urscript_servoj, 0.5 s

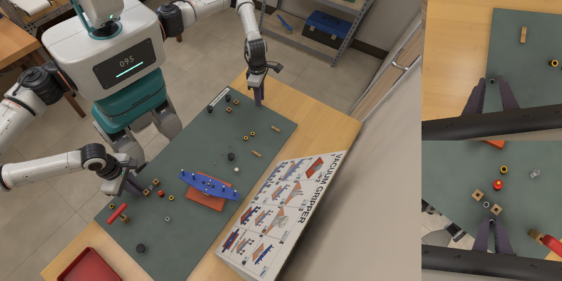R joints 87 64 -100 132 -105 71 30, 371 -207 29, 16 13 -98, 64 -76 0, 12. L joints 94 87 -102 121 -105 77 -118, 392 419 49, 19 9 -98, 42 -91 0, 30. Torso joints 336. Base. Camera 774 -196 863, -39 33 -86, 67 74 -2
servoj([1.5220, 1.1128, -1.7441, 2.2985, -1.8357, 1.2421, 0.5231]) # right
rq_move(231) # right
servoj([1.6489, 1.5149, -1.7844, 2.1186, -1.8256, 1.3477, -2.0672]) # left
rq_move(196) # left
set_torso([0.336])
set_base([0.000, 0.000, 0.0000])

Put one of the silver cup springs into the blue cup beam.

servoj([1.6400, 1.0285, -1.6384, 2.2434, -1.6506, 1.3612, 0.5246]) # right
rq_move(255) # right
servoj([1.6467, 1.5130, -1.7862, 2.1155, -1.8266, 1.3443, -2.0678]) # left
set_base([0.000, 0.000, -0.0003])
